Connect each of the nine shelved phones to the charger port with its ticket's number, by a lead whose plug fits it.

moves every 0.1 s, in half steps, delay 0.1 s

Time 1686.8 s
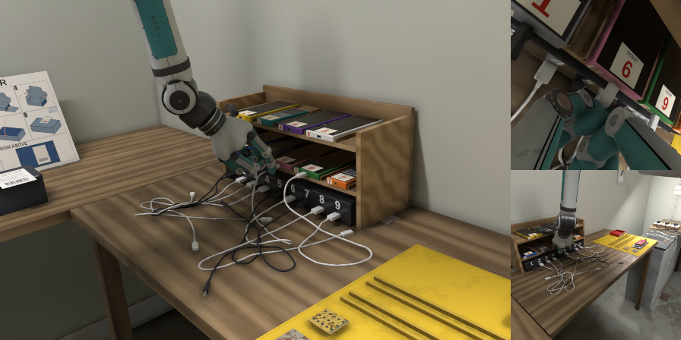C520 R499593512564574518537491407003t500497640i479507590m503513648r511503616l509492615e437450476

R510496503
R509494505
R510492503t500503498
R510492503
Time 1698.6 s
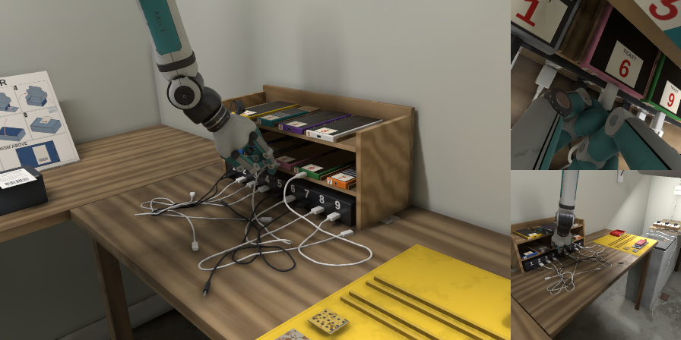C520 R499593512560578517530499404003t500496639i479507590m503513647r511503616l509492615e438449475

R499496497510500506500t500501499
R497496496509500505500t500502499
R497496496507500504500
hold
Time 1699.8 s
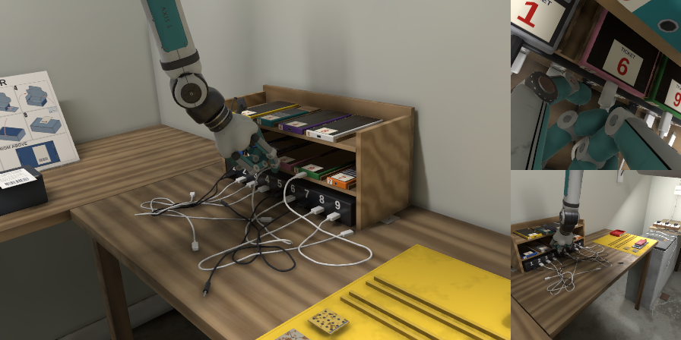C520 R499593512556579524530508405022t500477643i479507590m513518648r511503616l509492615e440447472

Rt500494499m502503499
Rt500499498
Rt500502497
Rt500503497
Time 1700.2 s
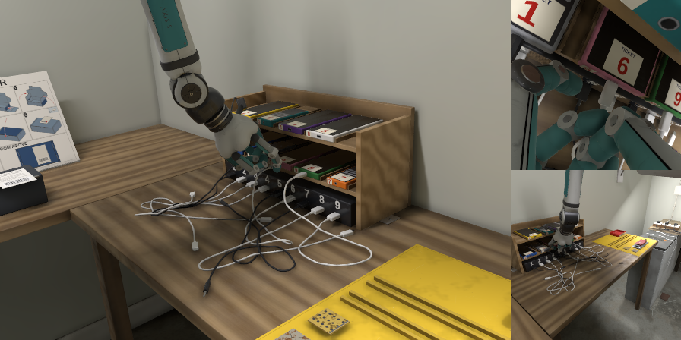C520 R499593512556579524530508405032t500468641i479507590m516523647r511503616l509492615e440447472

hold
R497496496499498502500t500500501r498485486l506513485
R491488491502494505500t500499501
R485478485501490510500t500499501
R483474481501490514500t500499501
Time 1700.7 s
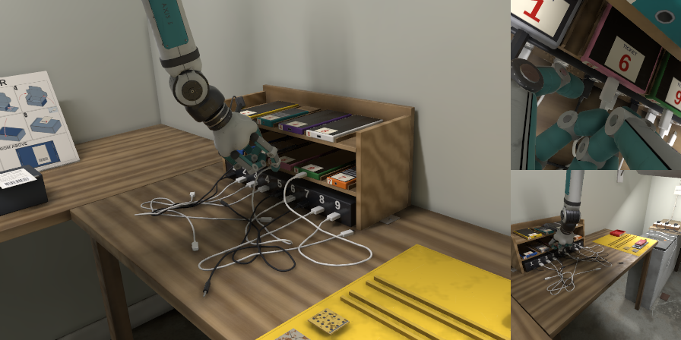C520 R497592511553581526532509406031t500469640i479507590m516523647r511503616l509492615e440446471

R483476481501490514500
R489484487t500498502
R496494495501498503500
Rt500498502
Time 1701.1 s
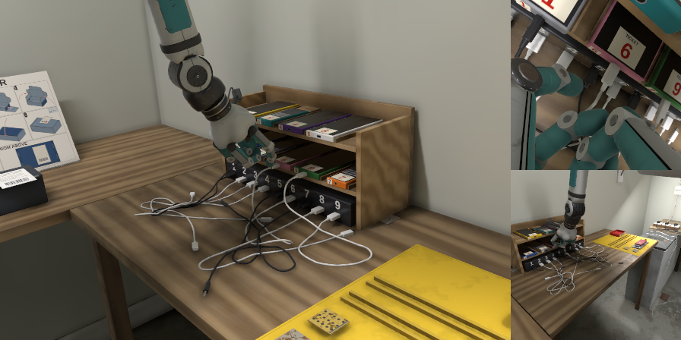C520 R494588508545585529537512408032t500468642i479507590m517523647r511503616l509492615e442439468

Rt500498502
R496496495499500502500t500499497i512496529m508511497r491495499l492508511
R485490485494500506500t500503489i563479562m506508494r473521517l434490538
R472486475491502511500i626459542m503504490l378471512
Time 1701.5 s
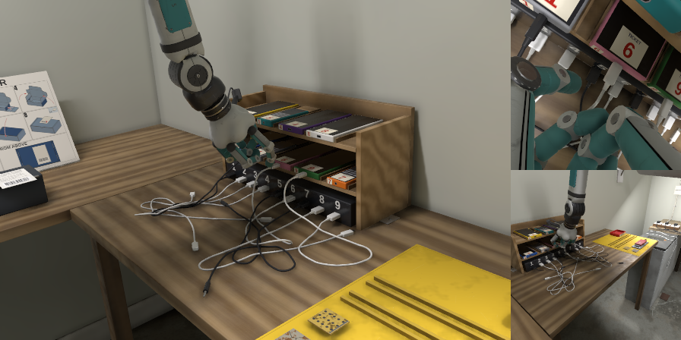C520 R494588508544585528537511408034t500466642i480507600m519527645r507505621l505493621e442438467

R463484463489508515500t500503493i627459515m498497489l389470498
R463486456489516515500m496495492
R473494458494526510500t500500499r497503500
R488498464497532505500t500499501i517495487
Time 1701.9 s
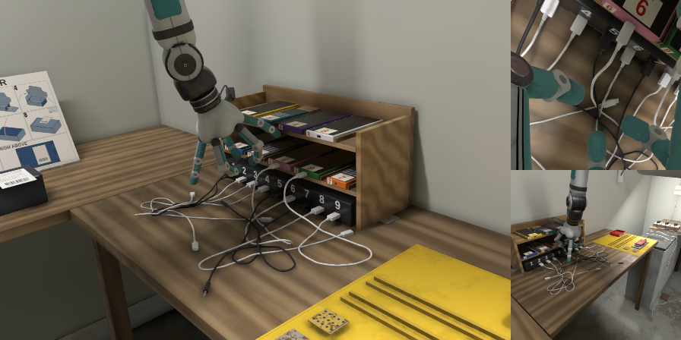C520 R486586499537591517525508403043t500471633i605466635m518525633r484524633l389464631e440431466

R491504463498534503500i510497491m500499499r498501500
R489504462501536503500t500500499i505499496
R489504462501536503500i500500499r499500500
R491504463501536503500i499500501
